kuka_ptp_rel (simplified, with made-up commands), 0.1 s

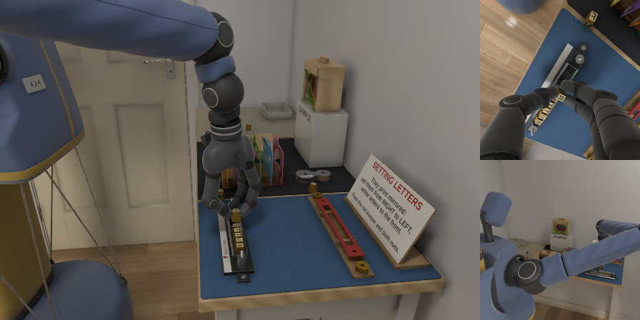R joints 122 51 -126 111 -68 15 107, 731 -344 62, 6 9 -99, 77 64 10, 7, tips 0 -15 175, 15 10 175, -15 17 178. Torso joints 535. Base. Camera 792 -1013 481, -6 91 -41, 100 7 0

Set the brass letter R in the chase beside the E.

PTP_REL {A1 -0.19, A2 0.07, A3 -0.03, A4 -0.01, A5 0.11, A6 -0.18, A7 -0.07}
GRIP(0.0)
SET_base({forward 0.0, left 0.0, turn_left -0.05})
